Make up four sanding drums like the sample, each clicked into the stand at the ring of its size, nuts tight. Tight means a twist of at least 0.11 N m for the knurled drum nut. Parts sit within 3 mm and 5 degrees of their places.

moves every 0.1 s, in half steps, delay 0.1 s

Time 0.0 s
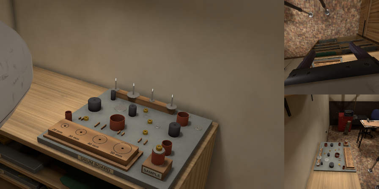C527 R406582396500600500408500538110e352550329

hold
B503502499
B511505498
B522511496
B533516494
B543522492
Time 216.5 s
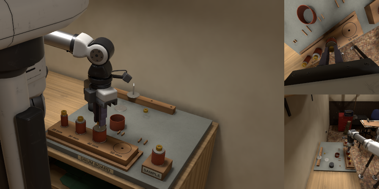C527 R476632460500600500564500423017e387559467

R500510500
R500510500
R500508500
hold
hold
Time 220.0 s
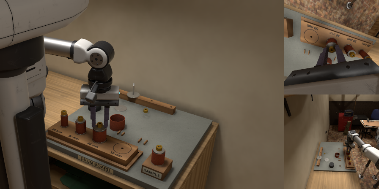C527 R476634460500600500401500484026e387572470

R500500500500382500500
R500500500500382500500
R500500500500382500500
R502500499500382500500e499482498
R500500500500382500500
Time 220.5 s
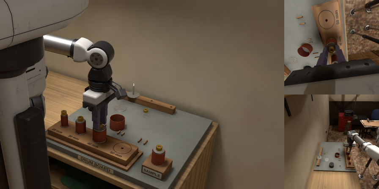C527 R476634460499600500474500403026e387566469

R500500500502382499500
R500500500502382499500
R500500500500382500500
R500500500499382498500e500480494
R500498500500382500500
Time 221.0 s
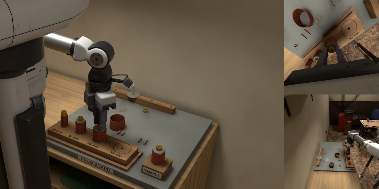C527 R476634461500600500571500429026e388560468

R500500500500382500500
R500500500500382500500
R500500500500382500500e504476494
R500498500500382500500e496508502
R500500500500382500500e497514503
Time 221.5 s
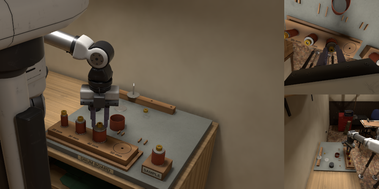C527 R476634461500600500597500526026e389555467

R500500500500386500500
R500500500500400500500
R502500499500420500500e505482496
R500500500500452500500
hold
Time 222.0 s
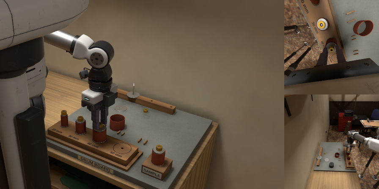C527 R476634460500600500550500586026e389552466

hold
R500500500500502500484
hold
hold
hold
hold
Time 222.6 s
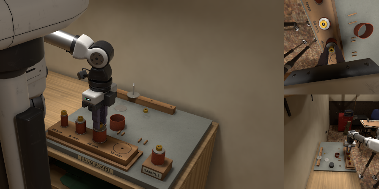C527 R476634460500600500550500587017e389552466

R500500500
hold
R500500500500500500493
R500500500500500500504
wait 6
R500500500500546500500
R500500500500592500500
R500500500500616500500
R500500500500616500500
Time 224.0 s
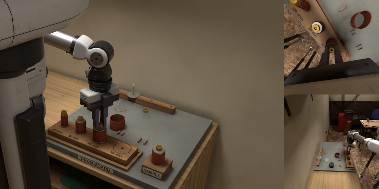C527 R476634460500600500586500551016e388556467

R500500500500618500500
R500500500500618500500
R500500500500618500500e494532507
R500500500500618500500
R500500500500618500500
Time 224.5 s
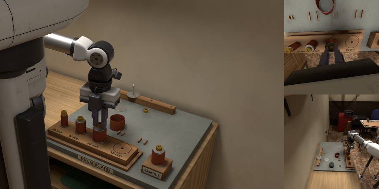C527 R476634460500600500587500451016e387563469

R500500500500618500500
R500500500500618500500
R500500500500618500500
R500500500500618500500
R500500500500618500500
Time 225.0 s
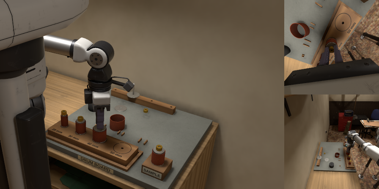C527 R476634460500600500502500400016e387569470

R500500500500618500500
R500500500500618500500
R500500500500618500500e502526504
R500500500500618500500
R500500500500618500500
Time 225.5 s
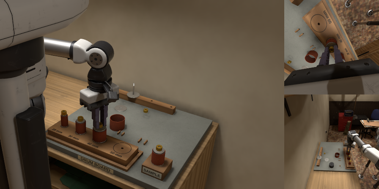C527 R476634460500600500420500440016e386573470

R500500500501618502500
R500500500501618502500
R500500500500618500500
R500500500500618500500
R500500500500618500500e501522502
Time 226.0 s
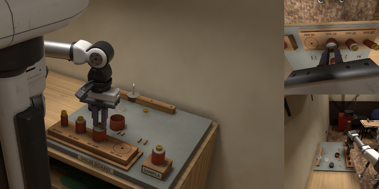C527 R476634460500600500408500539016e386577471

R500500500501618502500
R500500500500614500500
R500500500500596500500
R500500500500570500510
R500500500501542502500
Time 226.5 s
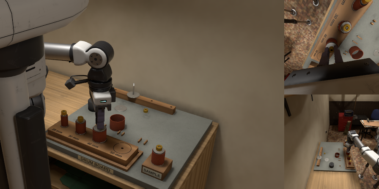C527 R476634460500600500477500597016e387581471

R500500500500512500500
R500500500500460500500
R500500500500412500500
R500500500500388500500
R500500500500384500500e497490499
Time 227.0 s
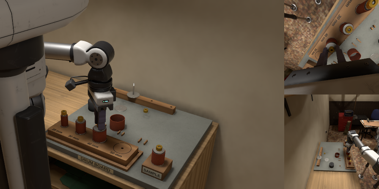C527 R476634460500600500443500582026e387579471

R500500500500382500500
R500500500500382500500
R500498500500382500500
R500500500499382498500e498488496
R500500500501382497500
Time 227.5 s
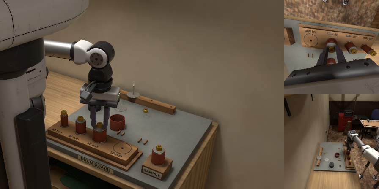C527 R476634460500600500400500492026e387576471

R500500500500382500500
R500500500500382500500
R500500500500382500500e499484498
R500500500500382500500
R500500500500382500500
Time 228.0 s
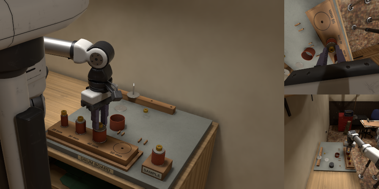C527 R476634460500600500448500415026e387572470

R500500500500382500500
R500500500500382500500e497484497
R500498500502382499500
R500500500502382499500
R500500500500382500500
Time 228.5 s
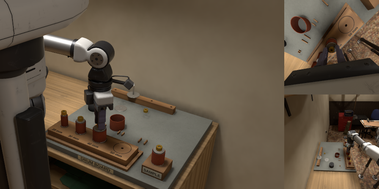C527 R476634460499600500556501417026e387566469

R500500500499382498500
R500500500500382500500e500478496
R499500498500382500500
R500500500500382500500
R500498500500382500500e502476495
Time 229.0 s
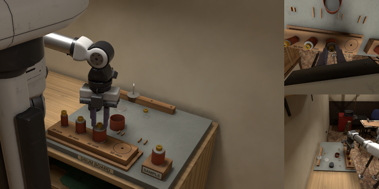C527 R476634460500600500600500508026e388559468

R500498500500382500500
R500500500500386500500
R500502500500400500500
R500500500500420500500
R500500500500454500500
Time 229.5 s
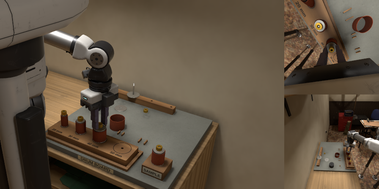C527 R476634460500600500559500580026e389554467

R500500500500482500500
hold
R500500500500500500484
hold
hold
hold
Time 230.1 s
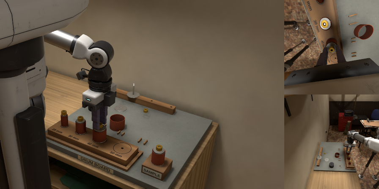C527 R476634460500600500547500588022e389552466

hold
hold
R502500499500500500493
R502500499500500500504
hold
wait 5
